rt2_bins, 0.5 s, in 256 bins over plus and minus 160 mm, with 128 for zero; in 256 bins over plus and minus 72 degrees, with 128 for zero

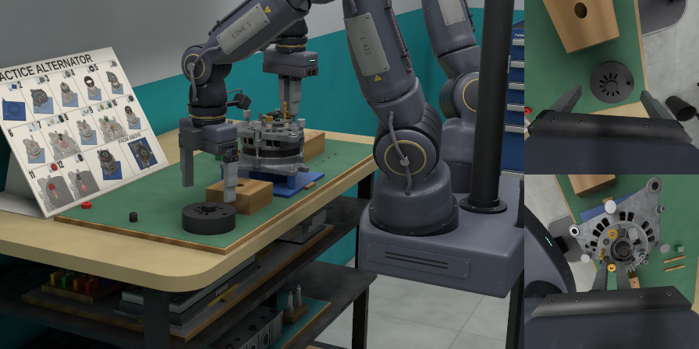R 392 -18 168, 0 0 -100, 98 -21 0, 14. L 389 317 86, 0 0 -100, -94 35 0, 110. Base. Camera -387 1596 547, 44 -85 -28, -89 -46 1

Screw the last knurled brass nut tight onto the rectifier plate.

0 128 128 128 128 128 23 255 128 128 128 128 128 128 1 128 128 128
